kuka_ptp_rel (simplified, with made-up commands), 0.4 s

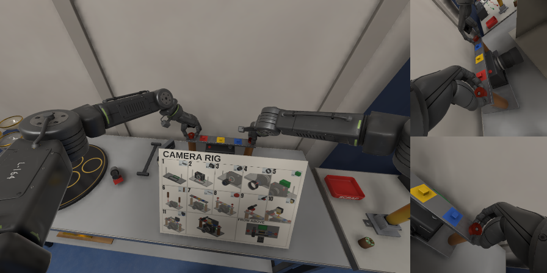R joints 96 31 -115 89 57 -53 77, 625 -129 949, 0 0 -100, 100 -3 0, 20, tips 11 23 104, 20 57 105, 5 56 105, -8 33 49, -18 33 44. L joints 85 31 -98 63 118 -52 -50, 626 122 949, 0 2 -100, -33 94 2, 19, tips 15 -25 104, 20 -55 105, 5 -58 105, -8 -34 49, -18 -33 44. Torso joints 755. Base. Camera 136 9 1428, 71 8 -70, 11 -99 0

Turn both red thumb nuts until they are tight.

R: PTP_REL {A1 0.41, A2 1.09, A3 -0.78, A4 0.45, A5 0.22, A6 3.39, A7 -3.32}
R: GRIP(24.3)
R: SET_thumb({thumb_x -3.7, thumb_y -16.4, thumb_z 4.3})
R: SET_index({index_x 1.0, index_y 11.4, index_z 2.1})
R: SET_middle({middle_x -0.4, middle_y 12.2, middle_z 3.7})
R: SET_ring({ring_x 0.1, ring_y 0.0, ring_z 1.4})
R: SET_little({little_x -0.2, little_y 0.5, little_z 1.0})
L: PTP_REL {A1 0.30, A2 1.03, A3 -0.70, A4 2.50, A5 -1.90, A6 3.21, A7 5.27}
L: GRIP(23.0)
L: SET_thumb({thumb_x 1.7, thumb_y 16.1, thumb_z 4.1})
L: SET_index({index_x 1.1, index_y -11.3, index_z 2.7})
L: SET_middle({middle_x 0.0, middle_y -9.2, middle_z 2.1})
L: SET_ring({ring_x 0.1, ring_y 0.0, ring_z 1.3})
L: SET_little({little_x -0.2, little_y -0.5, little_z 1.0})
SET_torso({t1 1.1})
